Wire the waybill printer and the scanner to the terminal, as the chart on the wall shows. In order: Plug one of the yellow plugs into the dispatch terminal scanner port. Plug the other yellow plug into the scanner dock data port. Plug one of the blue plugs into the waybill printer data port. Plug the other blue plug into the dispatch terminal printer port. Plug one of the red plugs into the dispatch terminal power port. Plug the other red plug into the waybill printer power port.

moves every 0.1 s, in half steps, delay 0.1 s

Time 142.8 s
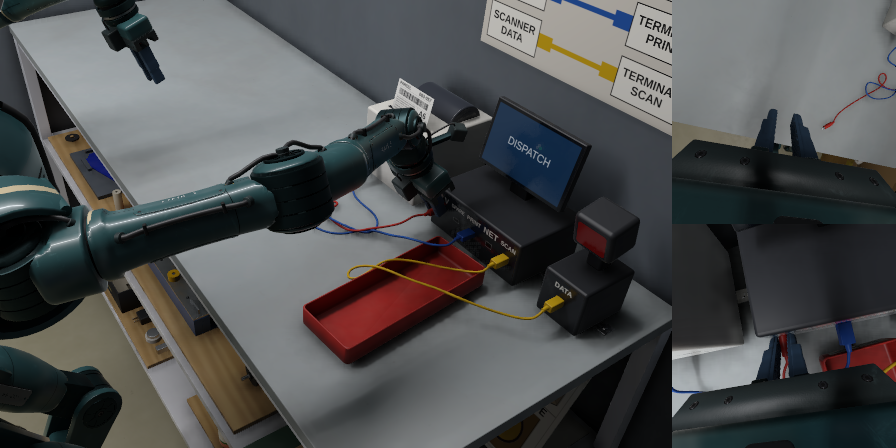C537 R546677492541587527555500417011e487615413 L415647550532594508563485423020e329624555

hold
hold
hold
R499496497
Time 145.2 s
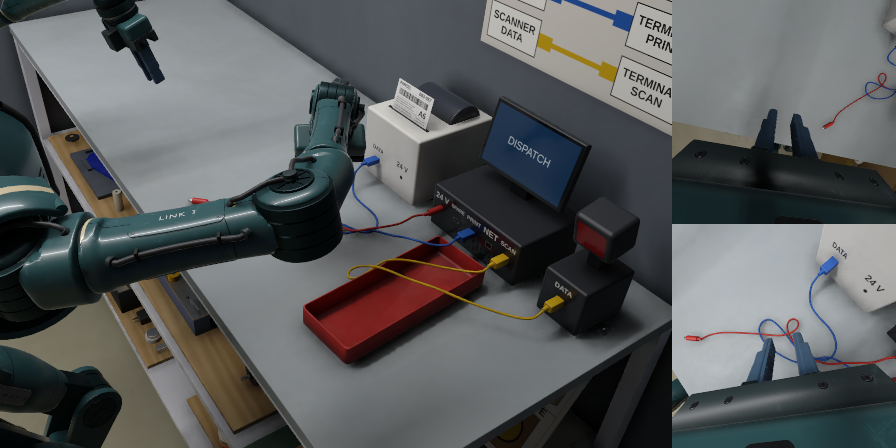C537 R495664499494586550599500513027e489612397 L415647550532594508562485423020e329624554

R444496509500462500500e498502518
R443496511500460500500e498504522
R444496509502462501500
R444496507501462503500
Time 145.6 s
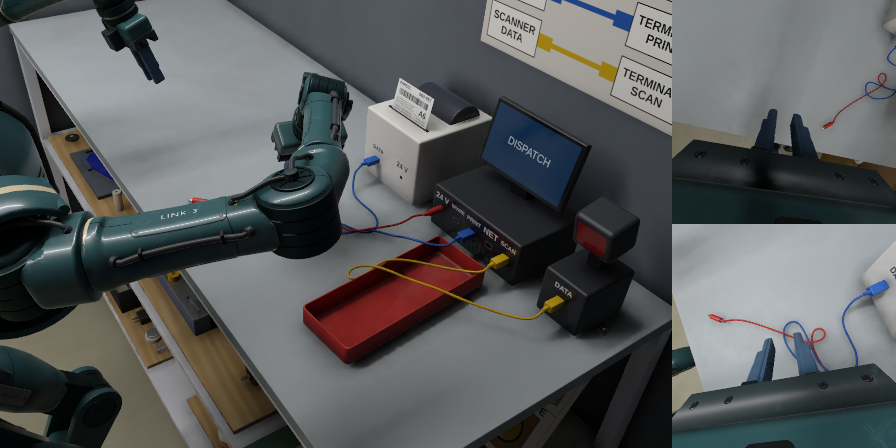C537 R483664501480586547591500540027e489614401 L415647550532594508562485423020e329624554

R444496507499462502500
R444496509500460500500
R445498508502460501500
R445498508502462501500
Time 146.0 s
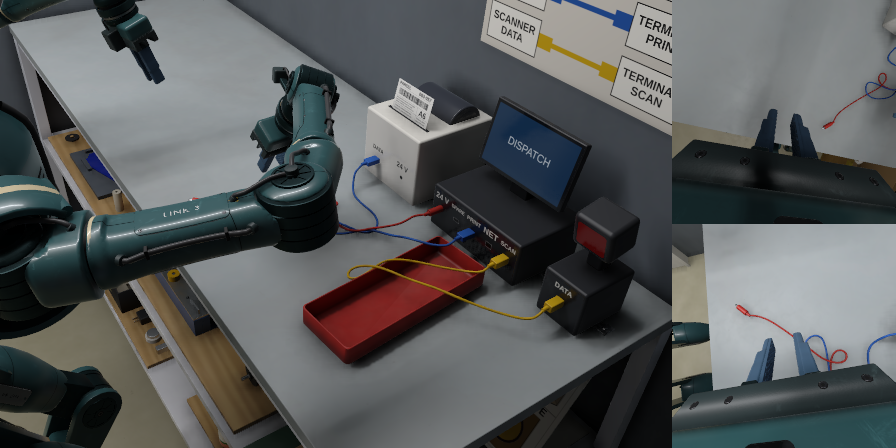C537 R471663503467586539577500564027e489616406 L415647550532594508562485423020e329624554

R446496506502462501500e490498534
R444496507500462500500e488498537
R446496506500462500500e487502539
R446496506502462501500
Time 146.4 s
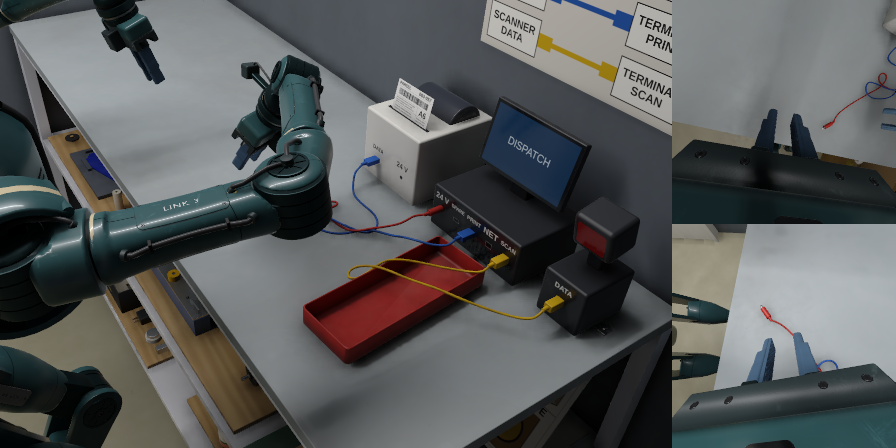C537 R460662504457586529555500583027e487617413 L415647550532594508563485423020e329624554

R445502508501460503500
R445510508499462502500
R446530506500468500500
R452550505500474500500
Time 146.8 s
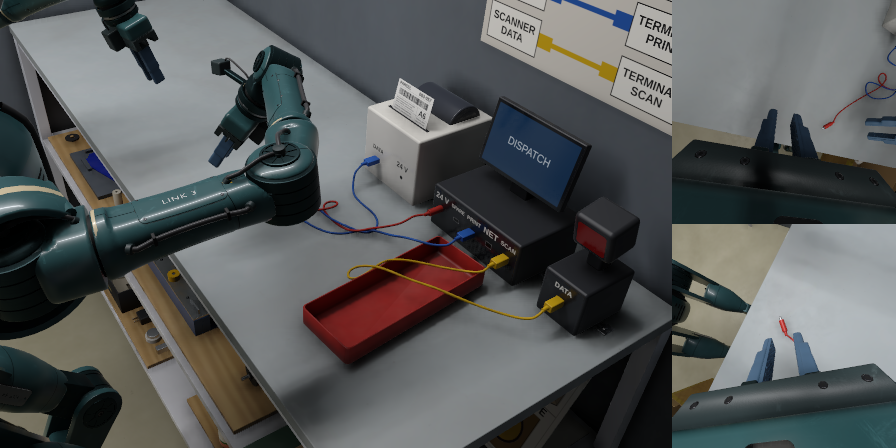C537 R448663506450585515529501596027e483619423 L415647550532594508563485423020e329624555

R467556503500484500500e489522524
R483546504
R494526501
hold
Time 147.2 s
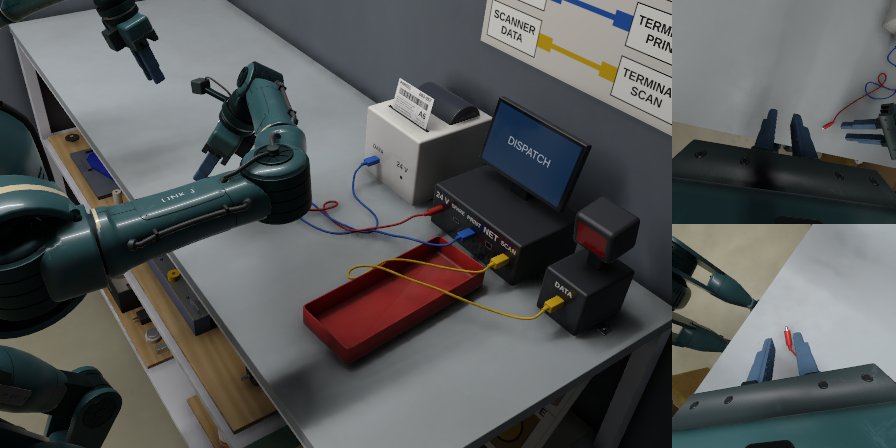C537 R441673507448585509517500599027e481623428 L415647550532594508562485423020e329624554

hold
R500500500
R500504500
R496520500499502497500
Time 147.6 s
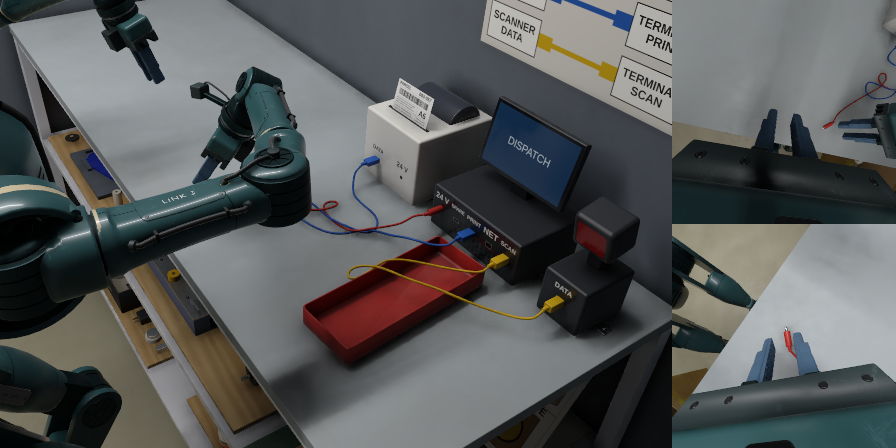C537 R441674507448585509517500598027e481624428 L415647550532594508562485423020e329624554

R490536501500504496500
R487546501500504496500
R490544501500504496500
R492540502
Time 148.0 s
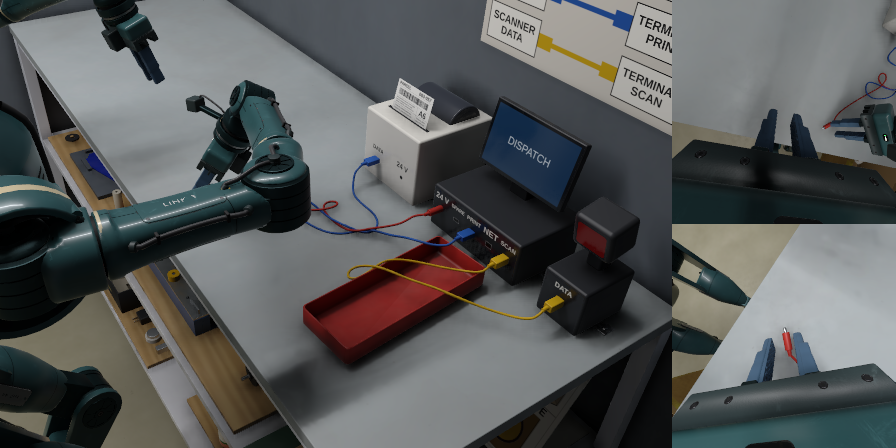C537 R439682507451587510520500598027e481627428 L415647550532594508562485423020e329624554

R492532502
R494520501
hold
hold
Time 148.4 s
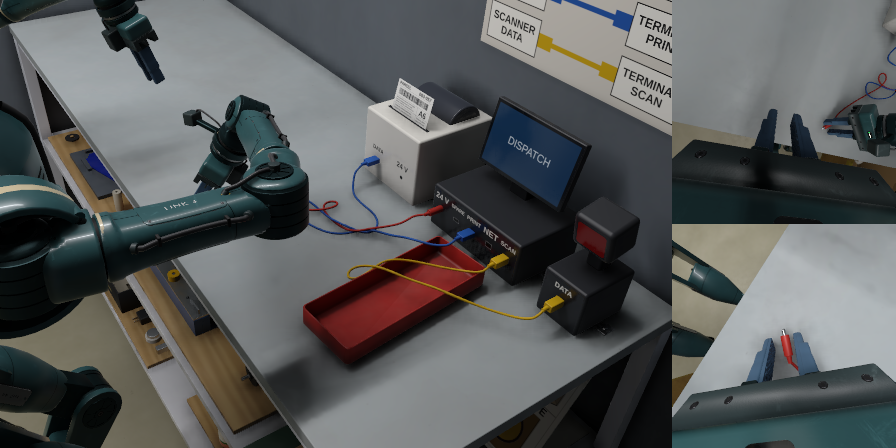C537 R437687507452587510520500598027e480630429 L415647550532594508562485423020e329624554

R500500500500500500473
hold
hold
hold
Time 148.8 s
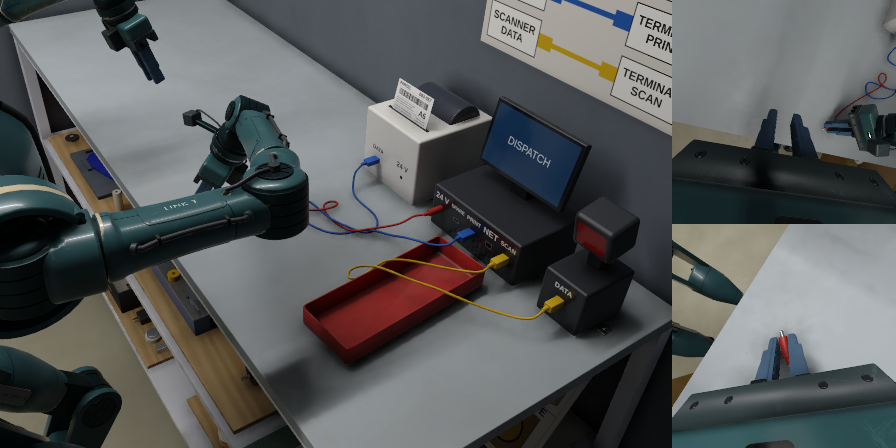C537 R437687507452587511520499598012e480630429 L415647550532594508562485423020e329624554

hold
hold
R502474501e501480503
R504448500500502500500e504468498
R513428501498512499500e507458485
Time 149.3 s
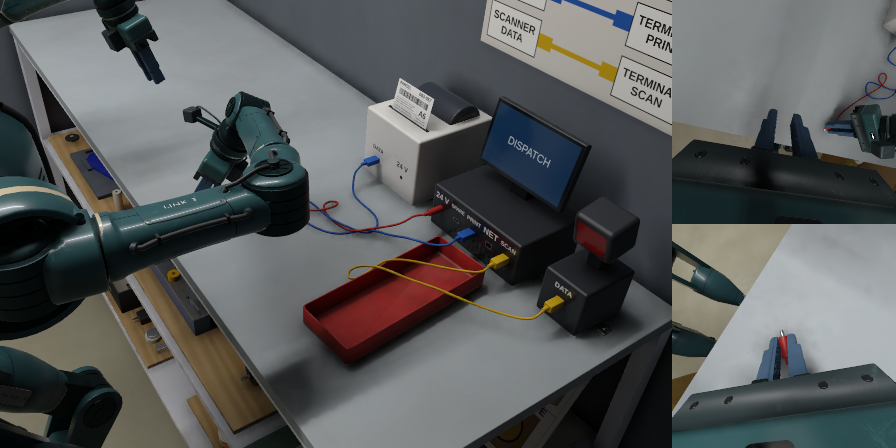C537 R438684507452587511521499598011e480629429 L415647550532594508563485423020e329625554

R525424502500524500500e511456479
R536440504500534500500e514464471
R540460504500538500500e514472466
R543478504500538500500e512478470
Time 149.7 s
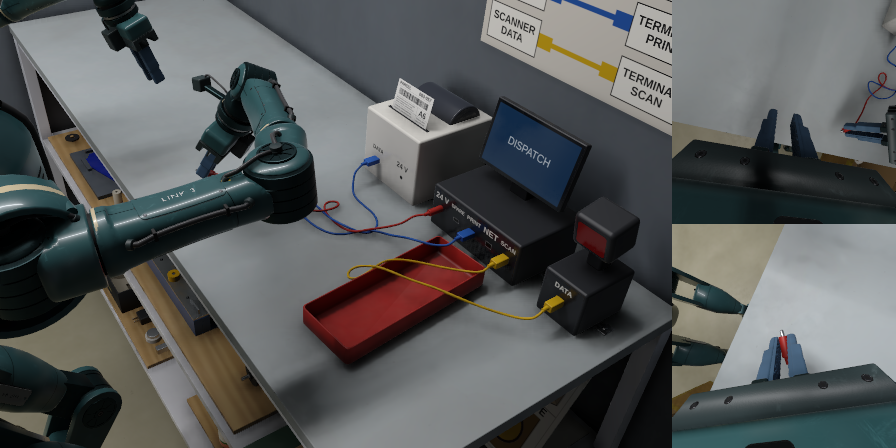C537 R443670508455587519539500592011e483620424 L415647550532594508562485423020e329624554

R543484504500538500500
R543490504500540500500
R541494503500538500500
R543496504500538500500
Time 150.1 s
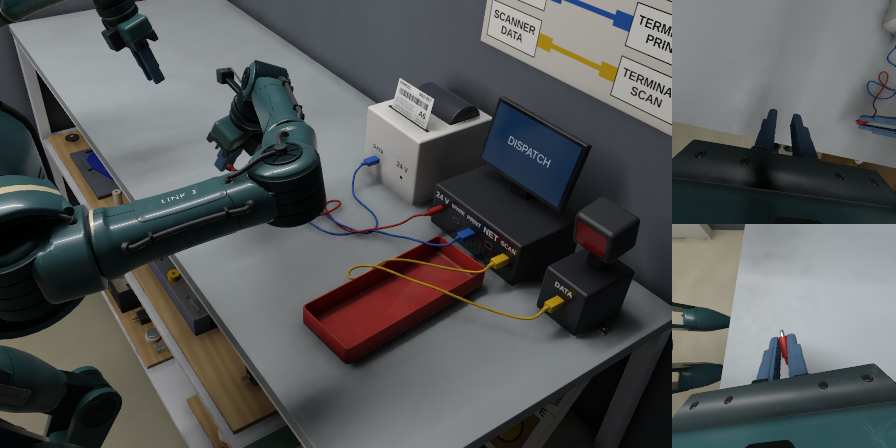C537 R452667508462587531563500578011e485616418 L415647550532594508562485423020e329624554

R543496504500540500500
R544498502500540500500
R543498504500538500500e502480482
R544498502500538500500
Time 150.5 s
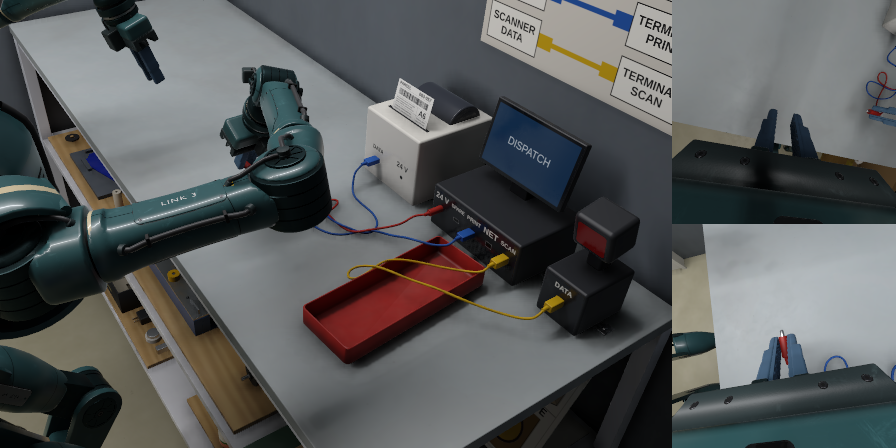C537 R461666509472587541583500556011e487614413 L415647550532594508562485423020e329624554

R542500501500538500500
R544500502499538497500
R544502502498540499500
R544502502500538500500
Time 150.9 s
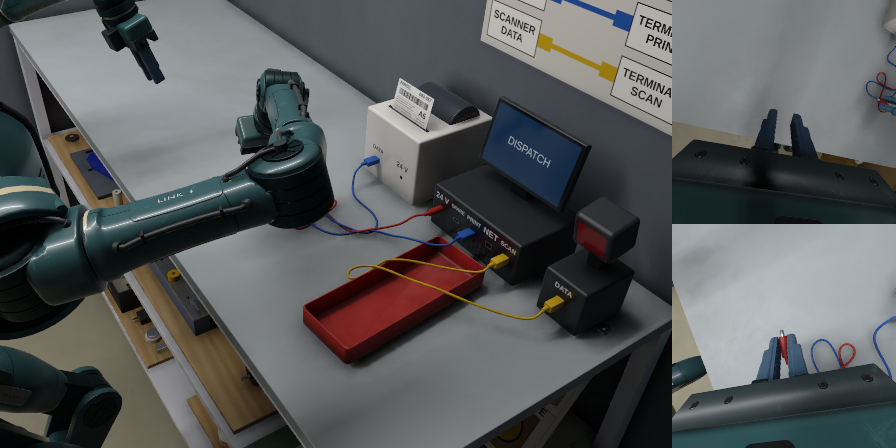C537 R471666510485587547595499531011e487610410 L415647550532594508562485423020e329624554

R545504500500538500500
R545504500501540498500e495476497
R543506499501540498500
R543506499500538500500
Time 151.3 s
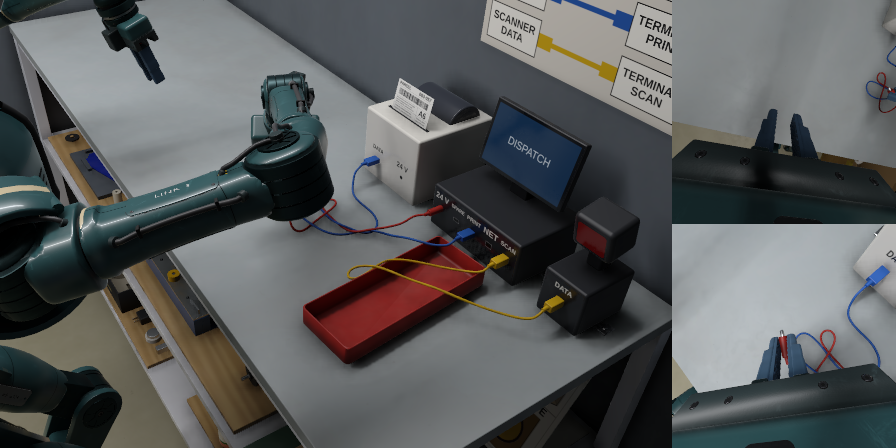C537 R480667510499587550600499503011e486607408 L415647550532594508562485423020e329624555

R543508499500538500500
R544508498498540499500
R544508498500540500500
R546510499501540498500
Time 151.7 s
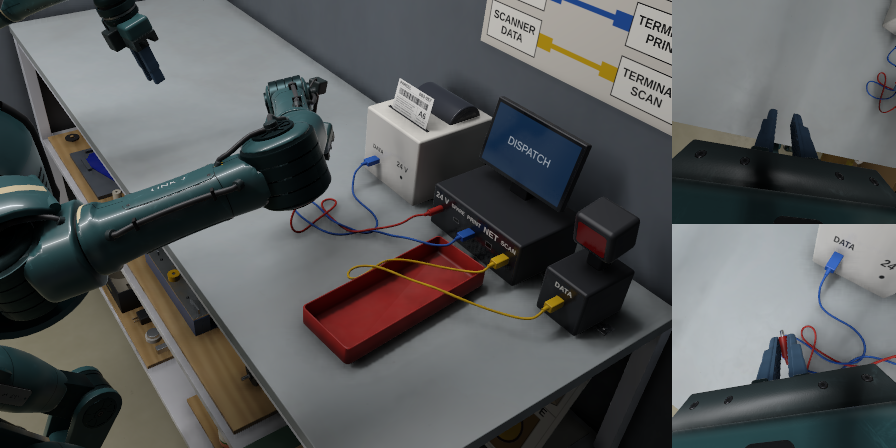C537 R489669509513587548597500475011e485604409 L415647550532594508562485423020e329624554

R544512498501538498500e492490516
R544512498498538499500e490490520
R544512498500540500500e491494521
R543514496500540500500
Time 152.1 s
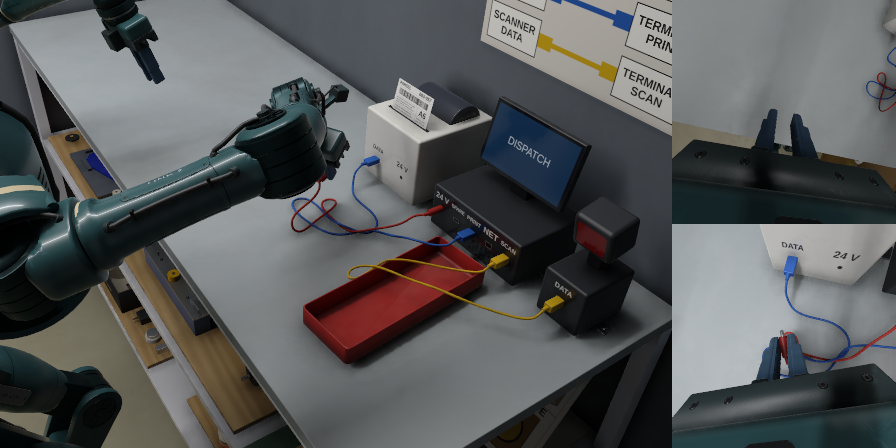C537 R499671509526587543586500449011e484603413 L415647550532594508563485423020e329624554

R544516495500540500500
R546516499499538497500
R551516502501538498500
R557516511500532500500
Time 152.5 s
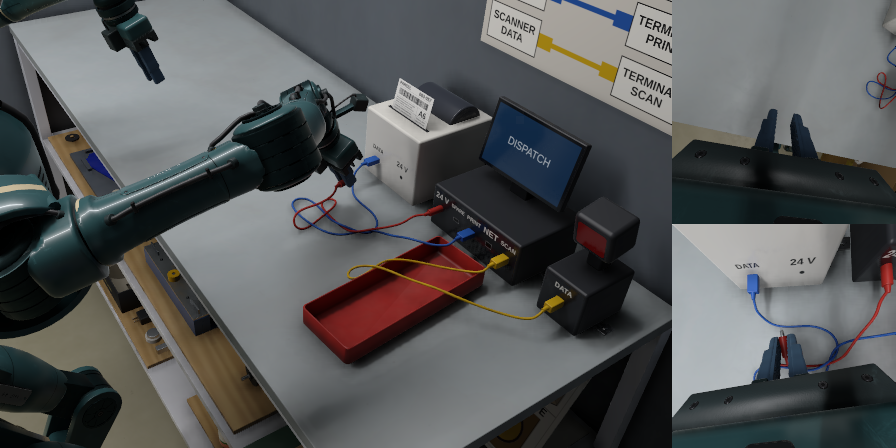C537 R508674508537586534568499426011e482604418 L415647550532594508562485423020e329624554

R564514519500526500500
R555512526e485528545
R541508524501504498500
R524502515
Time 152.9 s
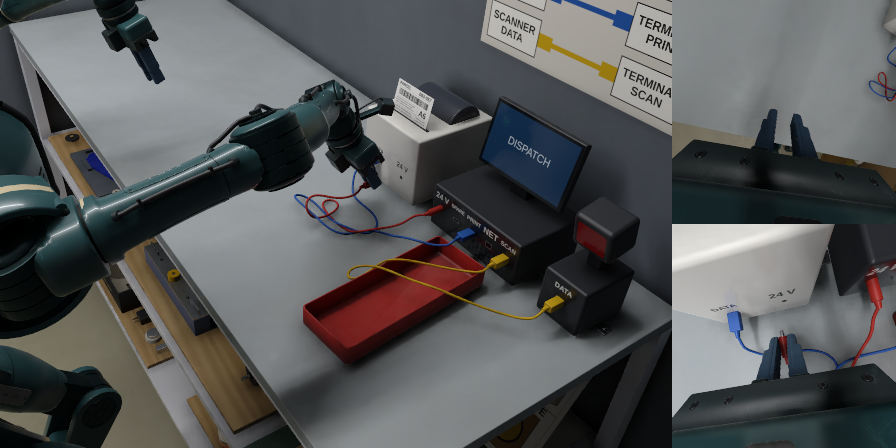C537 R520677512542587528556500417011e480610426 L415647550532594508563485423020e329624554

hold
R500500500500500500500
hold
R500500500
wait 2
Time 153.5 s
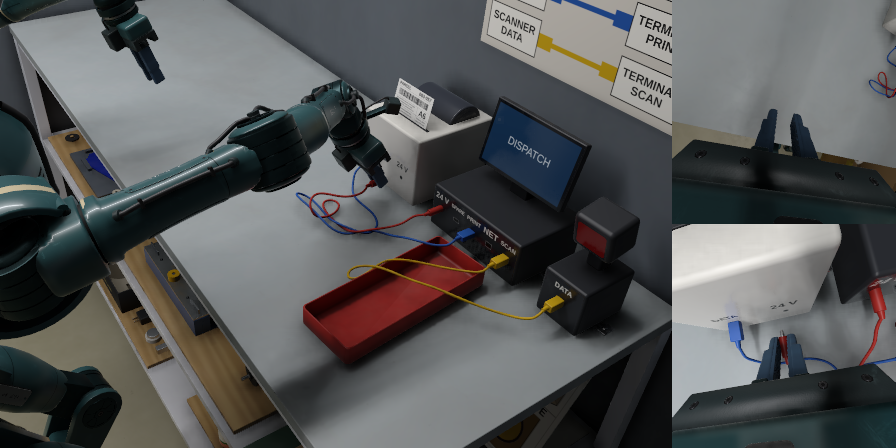C537 R522677514542586528556500417011e479611428 L415647550532594508562485423020e329624554

R504500500
R509500501
R512500500
R512500500
R512500500499502502500
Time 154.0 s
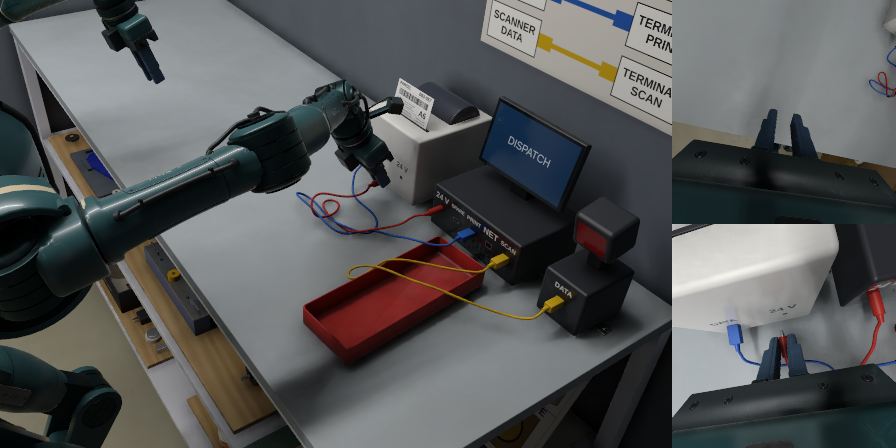C537 R523677514542586528555500417011e479612428 L415647550532594508562485423020e329624554

R512500500
R512500500
R511500502
R511500502
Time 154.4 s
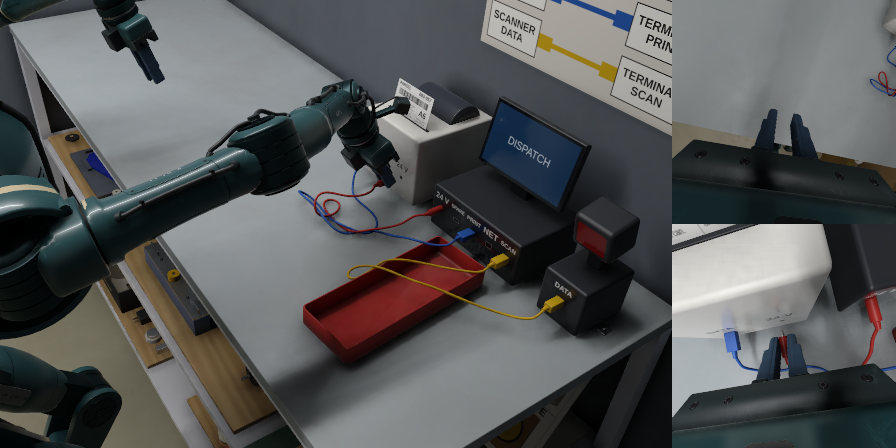C537 R526677514542587527555500416011e479614430 L415647550532594508562485423020e329624554

R509500504
R511500505
R510498506
R510500506
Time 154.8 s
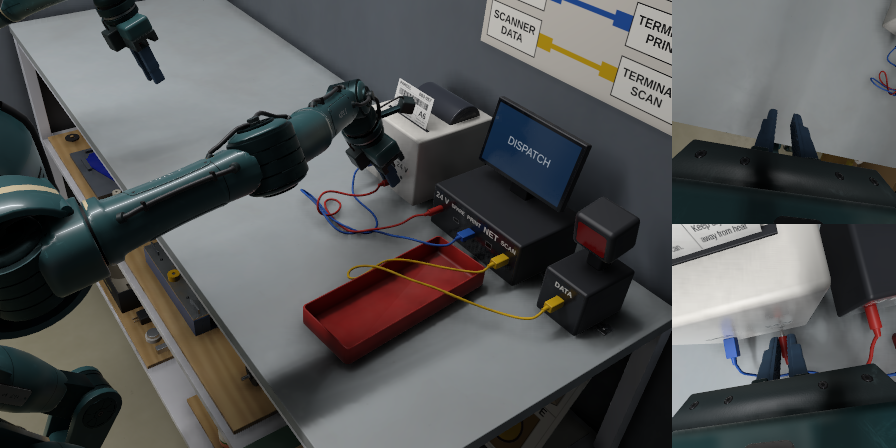C537 R528677514542587527555500416011e478616431 L415647550532594508562485423020e329624554

R510500506
R511502509
R512502510
R514502511
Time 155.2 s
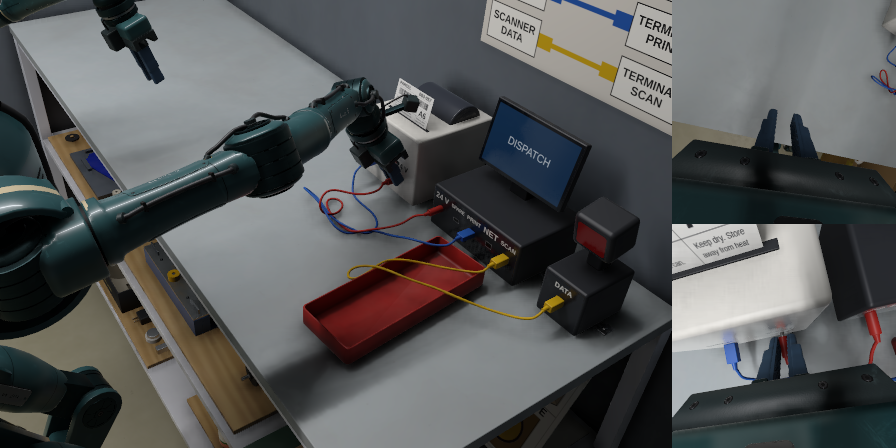C537 R530677515541587526555499416011e477617433 L415647550532594508562485423020e329624554

R516502512
R517502514
R519502515
hold
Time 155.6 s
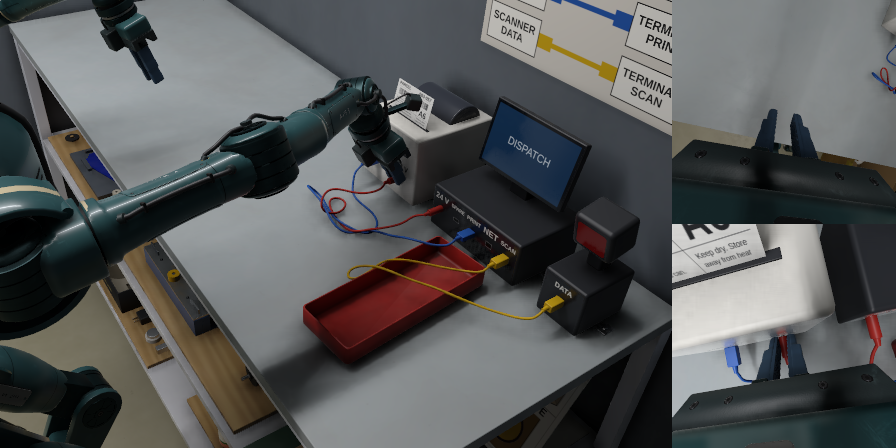C537 R530677516540588525555499416011e475619435 L415647549533594508562485423020e329624554

R503504502501500498500
R502504504504500498500
hold
hold
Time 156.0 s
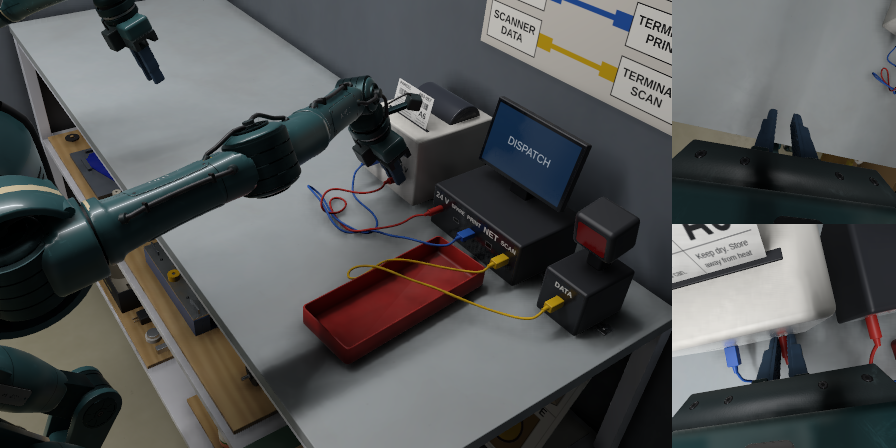C537 R530677516541588525555499416011e476618435 L415647550532594508562485423020e329624555

hold
hold
R496502500504500498500
R485502493
R476502489
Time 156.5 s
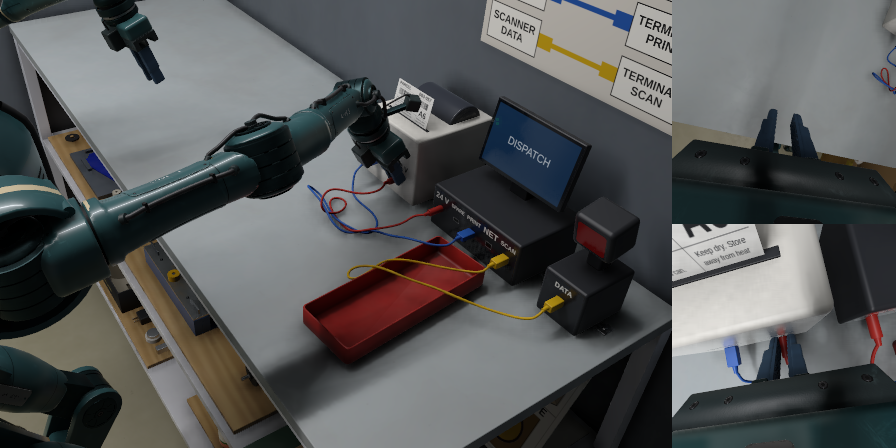C537 R530677516542586527554500416011e477618433 L415647550532594508563485423020e329624554

R467502488499498502500
R470504495502498501500
R478504498503500499500
hold
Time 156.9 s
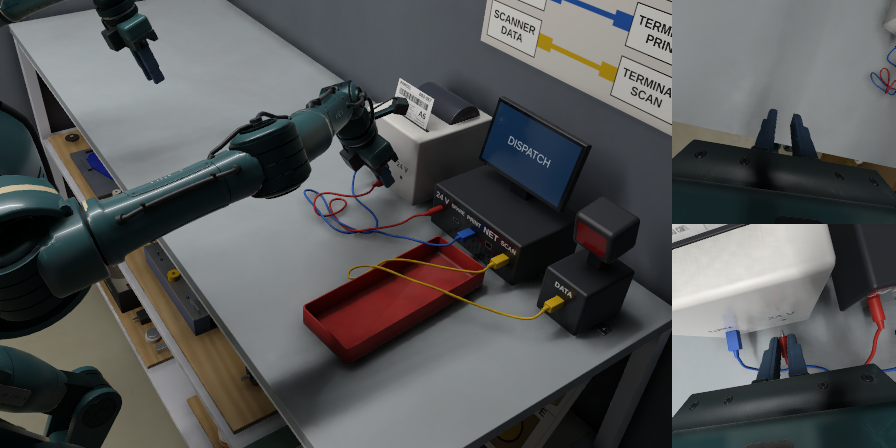C537 R525678514542586529555501417011e479614429 L415647550532594508562485423020e329624554

hold
hold
hold
hold
R506500499
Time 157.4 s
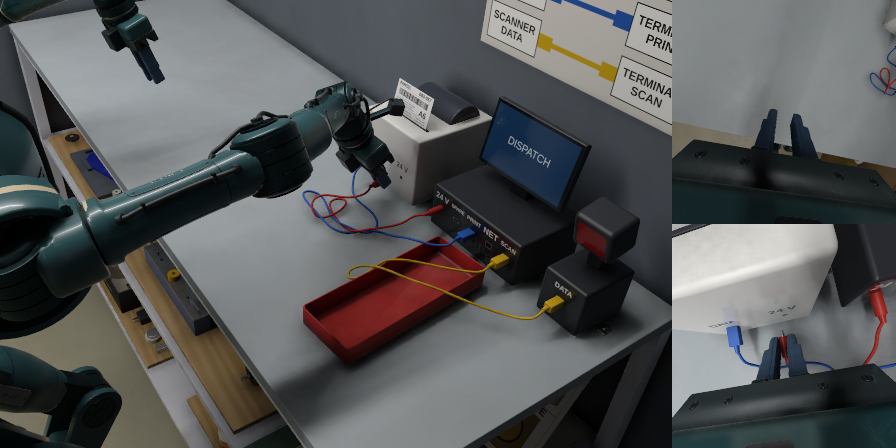C537 R524678514542586529555501416011e480614428 L415647550532594508562485423020e329624554

R510500499
R511498498497500501500
R510498499
R510498499
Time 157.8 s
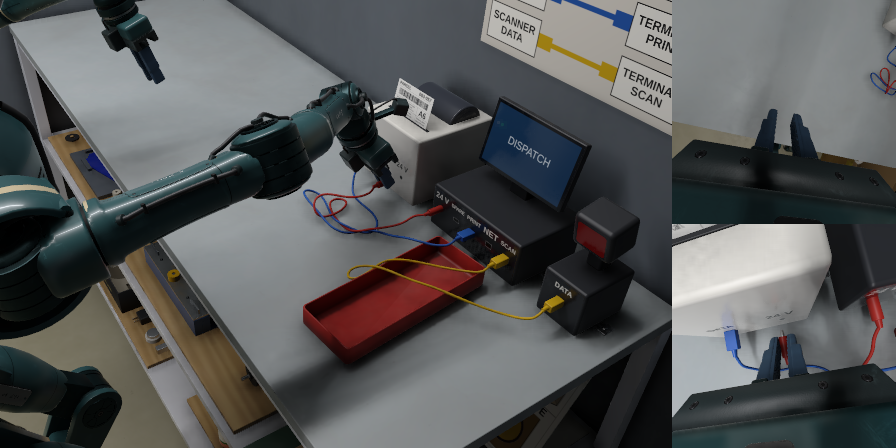C537 R525677514542586528555500416011e480614428 L415647550532594508562485423020e329624554

R512500500
R509500504
R510500506
R510498506
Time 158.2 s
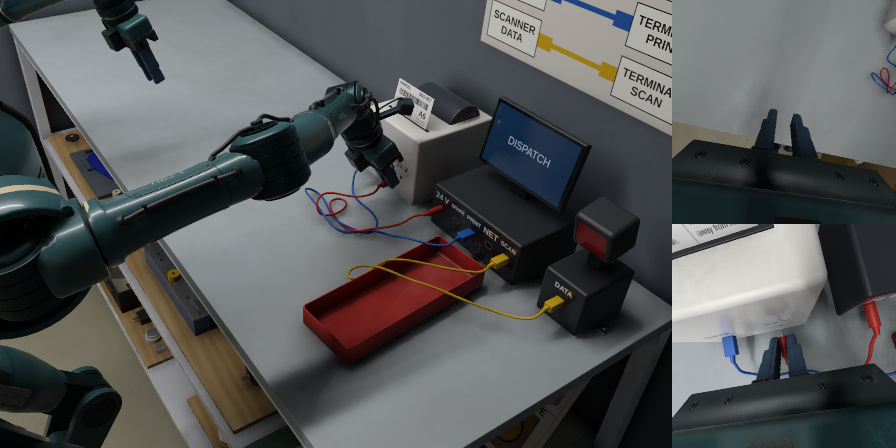C537 R528677514542587528555500416011e479615429 L415647550532594508562485423020e329624554

R510500506
R508500505
R510502506
R512502508500500500500
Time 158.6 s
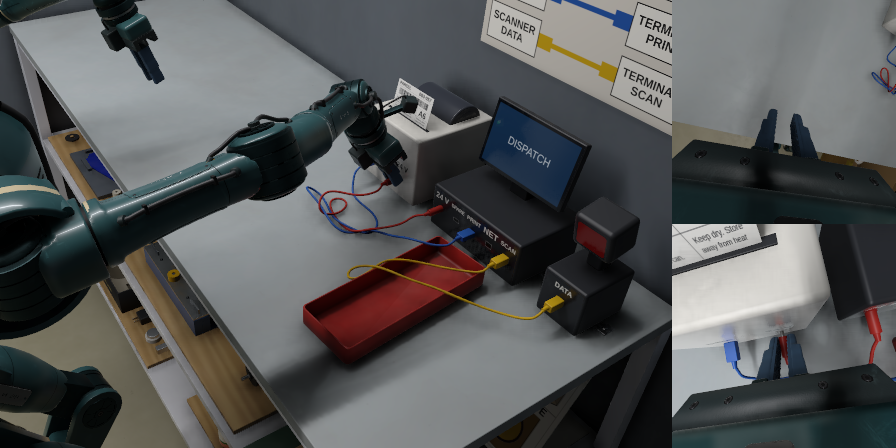C537 R529677515542587527555500416011e478617431 L415647550532594508562485423020e329624554

R513502509
R515502510
R519502512
R520502513
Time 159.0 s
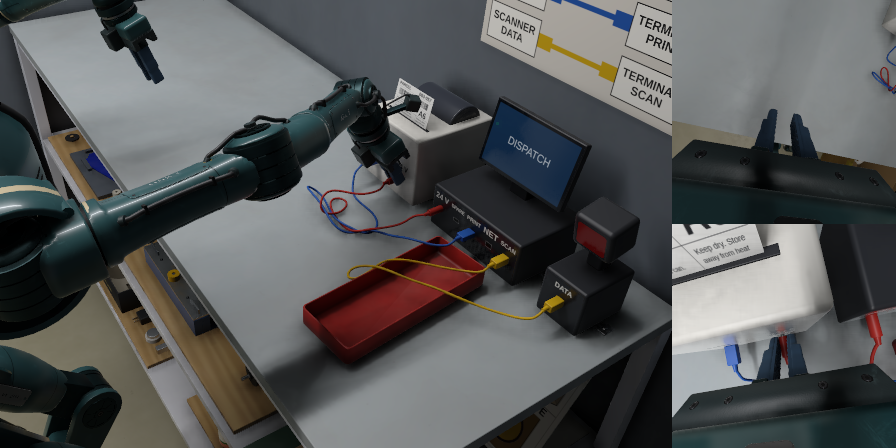C537 R530677516541587526555500416011e477619434 L415647549533594508562485423020e329624554

R519502512
R503504502500500500500
R503504502502500497500
hold
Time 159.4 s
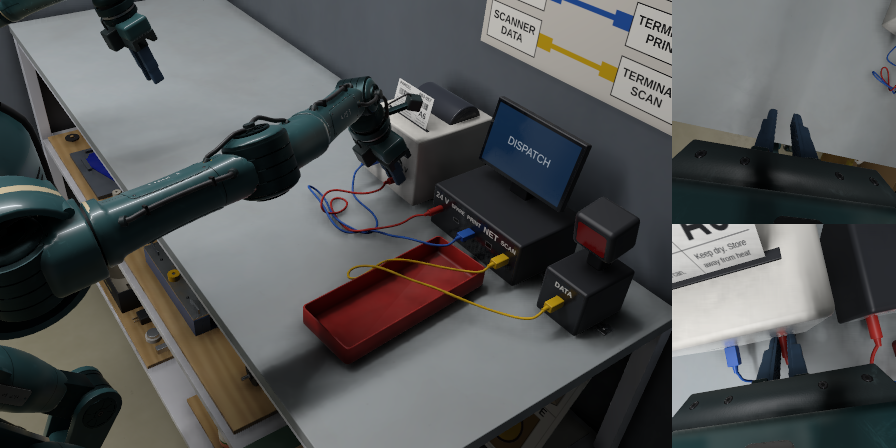C537 R530677516540588526555500416011e476620435 L415647550532594508562485423020e329624554

hold
hold
hold
R497502498503500499500
R485502493
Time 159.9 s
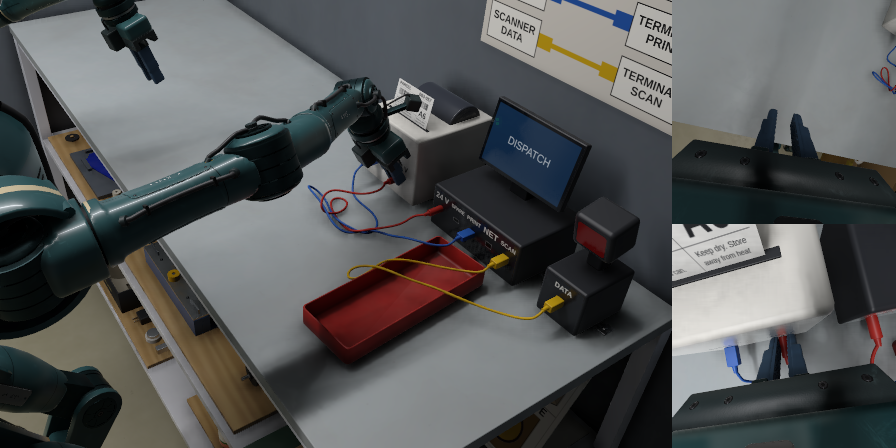C537 R530677516541587526555499416011e477619434 L415647550532594508562485423020e329624555

R476502489
R468504487499500502500
R469504492500500500500
R478504498
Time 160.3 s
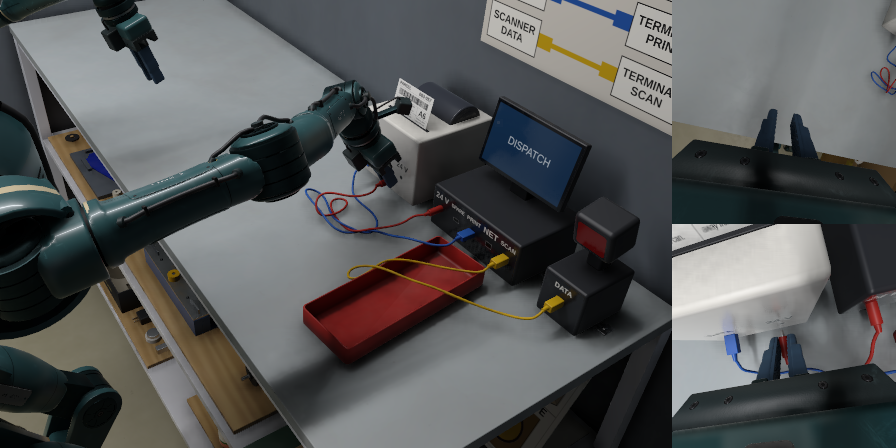C537 R526678514542586528555500416011e479616429 L415647550532594508562485423020e329624555

R486502500
hold
hold
R500500500
hold
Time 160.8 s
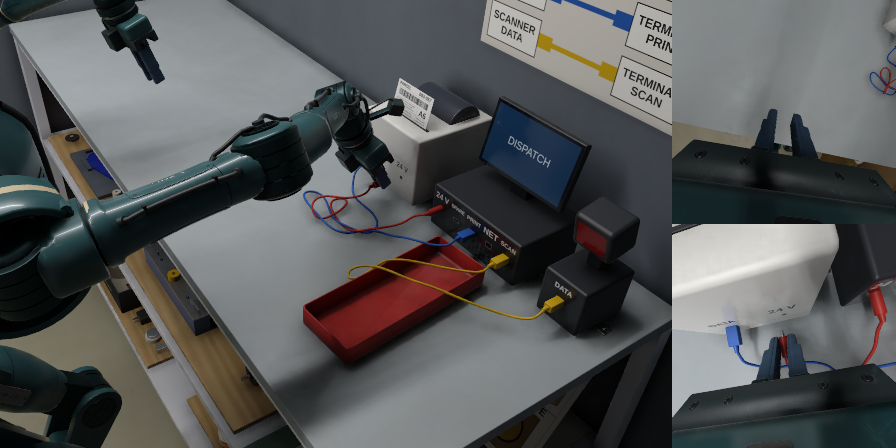C537 R523678514542586528555500416011e480615428 L415647550532594508562485423020e329624554

R504498498
R508498498
R510498499499500502500
R510498499
R512498500
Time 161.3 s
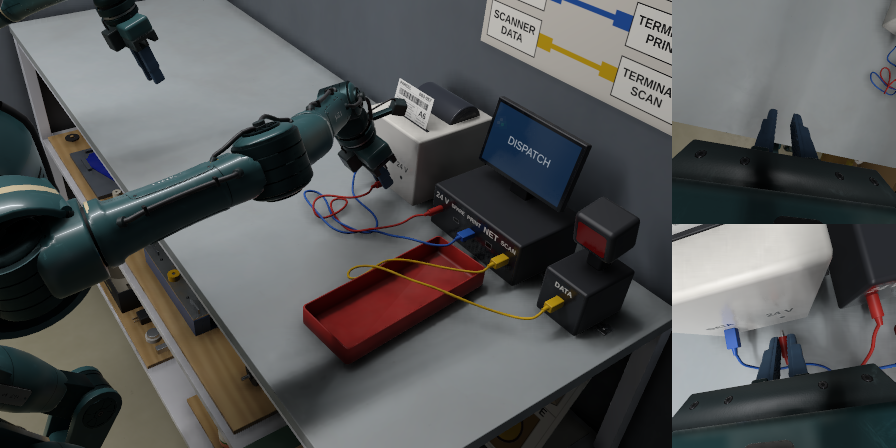C537 R525678513542587527555500416011e480615428 L415647550532594508562485423020e329624554

R512498500499498502500
R511500502
R509500504500500500500
R508500505
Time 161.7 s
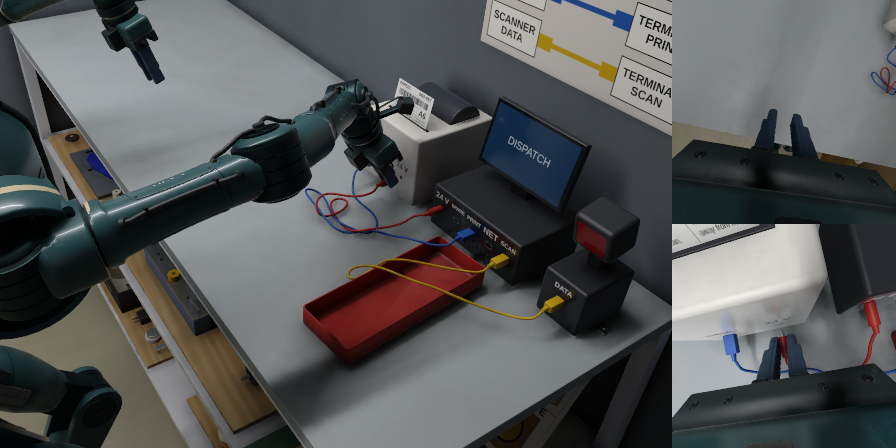C537 R527677514541587527555500417011e479616429 L415647550532594508562485423020e329624554

R508498505
R510500506
R510500506
R510500506
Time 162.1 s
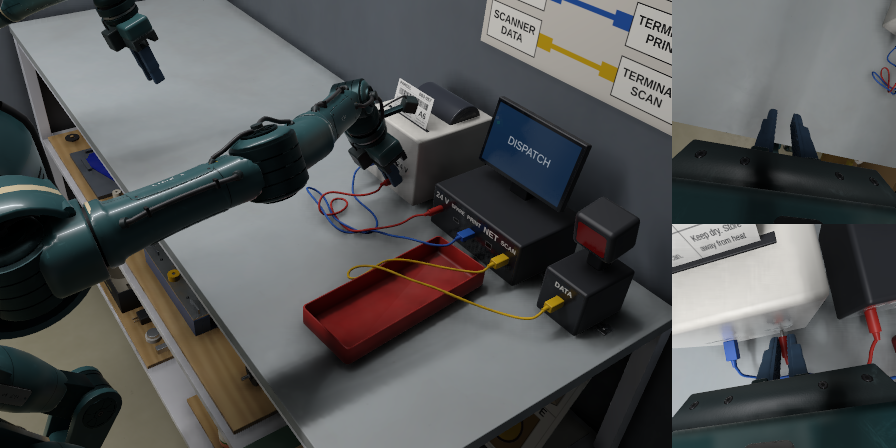C537 R529677515541587527555500417011e478618431 L415647550532594508562485423020e329624554

R512500508
R513500509
R517500511
R519502512
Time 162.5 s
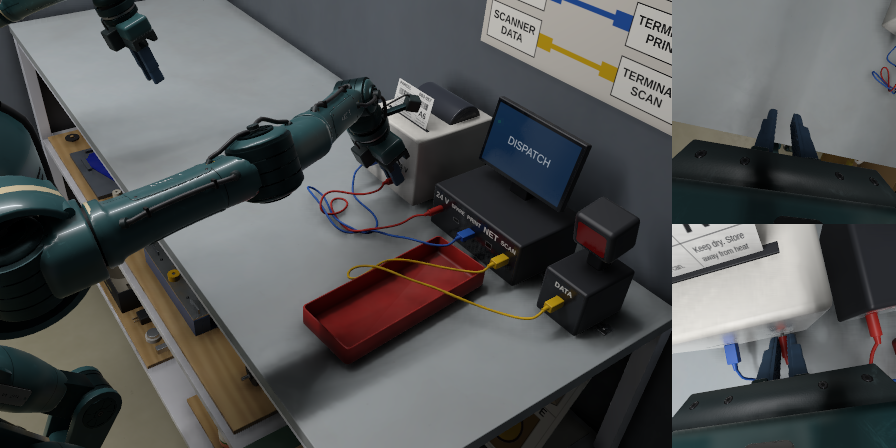C537 R530677515540588526555500416011e477619433 L415647549533594508562485423020e329624554

R519502512
hold
R503504502500500500500
R503502502501500498500
